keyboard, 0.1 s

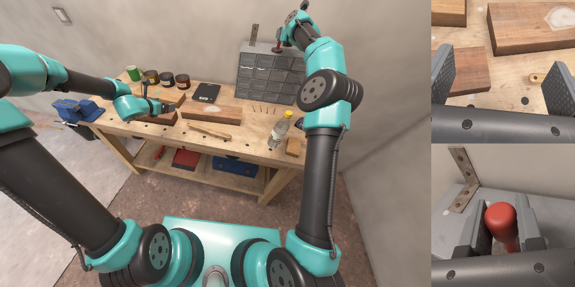R 334 233 885, -18 19 97, 98 2 18, 27. L -253 445 588, 42 47 78, 89 -2 -46, 94. Camera 1494, 0 79 61, 100 0 0

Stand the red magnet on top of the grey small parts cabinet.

R> x27
